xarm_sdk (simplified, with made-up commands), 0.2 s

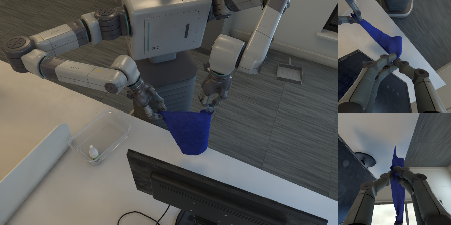R 437 -156 283, 37 46 -81, -77 63 0, 0, tips 0 -7 146, 12 4 147, -12 4 148. L 547 -17 412, -3 0 -100, 3 100 0, 0, tips 0 7 146, 12 -4 148, -12 0 146. Camera 1004 -354 1080, -56 23 -79, 33 94 4
right.set_servo_cartesian([436.9, -156.0, 282.5, 179.9, 36.1, -129.4])
right.set_gripper_position(0)
right.move_thumb(0.0, -7.4, 146.4)
right.move_index(11.5, 4.4, 147.5)
right.move_middle(-11.5, 4.4, 147.5)
left.set_servo_cartesian([546.7, -17.4, 412.2, 180.0, -1.5, 178.1])
left.set_gripper_position(0)
left.move_thumb(0.0, 7.2, 146.3)
left.move_index(11.5, -4.4, 148.1)
left.move_middle(-11.5, 0.1, 145.5)

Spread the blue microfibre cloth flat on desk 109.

right.set_servo_cartesian([409.4, -160.4, 302.2, 179.9, 26.9, -130.3])
right.move_thumb(0.0, 11.8, 136.7)
right.move_index(11.5, -10.2, 140.7)
right.move_middle(-11.5, -10.7, 140.7)
left.set_servo_cartesian([539.3, -9.9, 403.8, 179.7, -2.6, 187.6])
left.move_thumb(0.0, -11.6, 136.6)
left.move_index(11.5, 12.5, 140.2)
left.move_middle(-11.5, 10.2, 140.2)
